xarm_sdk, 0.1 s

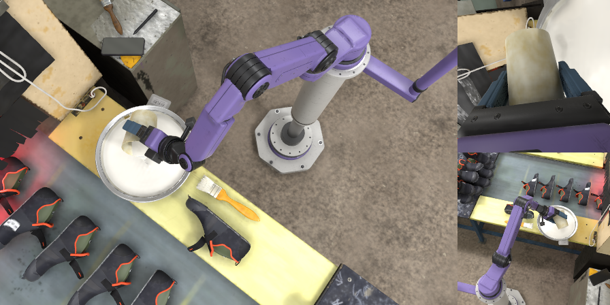R 528 -301 169, 8 -84 -54, -8 53 -84, 83. Camera 598 60 1108, -18 -14 -97, -60 80 -1
arm.set_servo_cartesian([527.8, -301.4, 169.0, -122.6, -1.2, -173.7])
arm.set_gripper_position(752)

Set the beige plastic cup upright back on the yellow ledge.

arm.set_servo_cartesian([527.9, -301.4, 170.0, -122.8, -1.3, -173.7])
arm.set_gripper_position(690)
